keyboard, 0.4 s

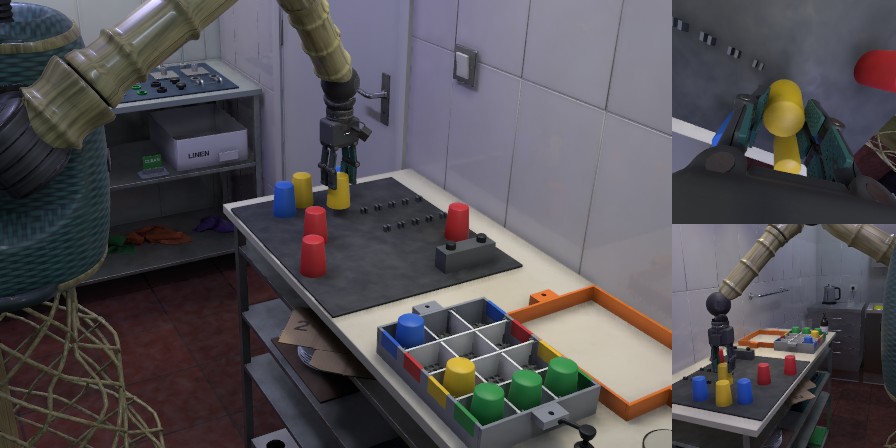R 14 738 1779, 0 100 0, -79 -1 -61, 45. Base. Camera 841, 0 44 90, 100 -1 0

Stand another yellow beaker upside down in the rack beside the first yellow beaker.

> d24 r35 s63 e1 x3
